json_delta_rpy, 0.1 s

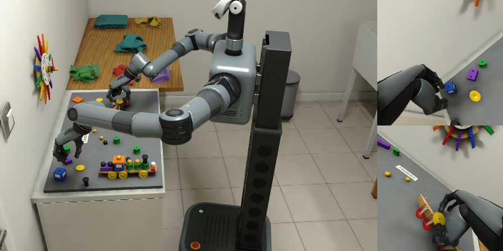R 564 -141 82, -1 0 -100, 98 18 -1, 16, tips 17 24 108, 26 67 110, 6 45 64, -14 43 57. L 600 353 134, -1 0 -100, -98 -19 1, 25, tips 17 -26 123, 25 -67 125, 6 -67 124, -14 -67 121. Base. Camera 28 1480 1073, 10 -83 -55, -99 -14 3

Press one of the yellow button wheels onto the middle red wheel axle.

{"right": {"position": {"x": 0.6, "y": 0.9, "z": -1.8}, "rotation": {"roll": 1.1, "pitch": -0.2, "yaw": 0.0}, "grip": 0.00}}
